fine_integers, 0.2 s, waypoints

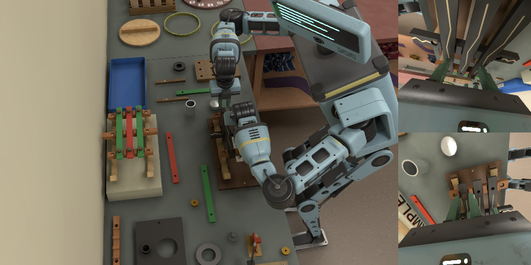R 443 -78 127, 0 -1 -100, -100 -1 0, 19. L 406 -5 101, 0 -52 -86, 100 0 0, 66. Base. Camera 660 1141 1459, -6 -63 -77, -99 11 -2
44280,-7828,12673,22237,-22092,34,1930,40640,-471,10054,19112,19163,-5326,6591,0,0,0

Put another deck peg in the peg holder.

44538,-7304,12699,22274,-22116,-2,1930,40615,-455,8583,19258,19306,-5189,6606,4,-2,0
